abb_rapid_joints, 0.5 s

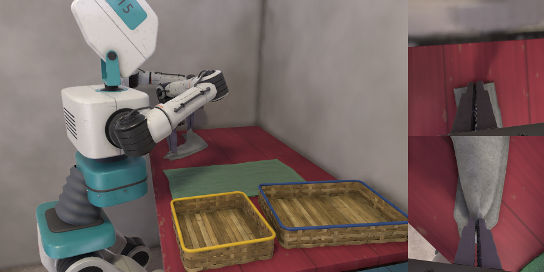R joints 109 -7 -98 93 -77 78 -98, 346 122 37, 10 3 -99, 29 -96 0, 5. L joints 109 41 -115 70 95 -86 100, 581 372 40, 6 21 -98, 96 -28 0, 3. Torso joints 202. Base. Camera -214 -953 474, 53 79 -30, 83 -56 0
T_ROB_R: MoveAbsJ [109.3,-7.5,-97.9,92.9,-77.0,78.3,-98.3], vmax, fine, tool0;
T_ROB_R: g_MoveTo 4.6;
T_ROB_L: MoveAbsJ [108.8,40.6,-114.5,69.9,95.2,-85.9,100.0], vmax, fine, tool0;
T_ROB_L: g_MoveTo 3.1;
Set_torso [202.1];
Set_base [0.0,0.0,0.0];

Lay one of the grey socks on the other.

T_ROB_R: MoveAbsJ [108.4,-7.6,-98.9,93.2,-78.0,77.3,-97.9], vmax, fine, tool0;
T_ROB_R: g_MoveTo 6.6;
T_ROB_L: MoveAbsJ [107.5,40.5,-114.5,69.6,94.7,-84.9,100.2], vmax, fine, tool0;
T_ROB_L: g_MoveTo 0.0;
Set_base [-0.1,0.0,0.0];
